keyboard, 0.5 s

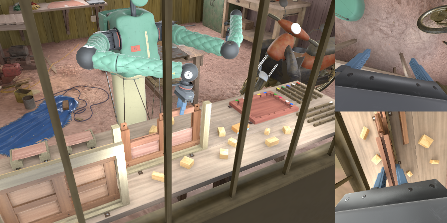R 59 767 1216, -18 98 -8, -43 -1 90, 25. L 518 756 2231, 0 100 0, 86 0 51, 110. Base. Camera 1038, 0 54 84, 100 0 0

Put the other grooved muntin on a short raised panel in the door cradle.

R> f11 l2 x25
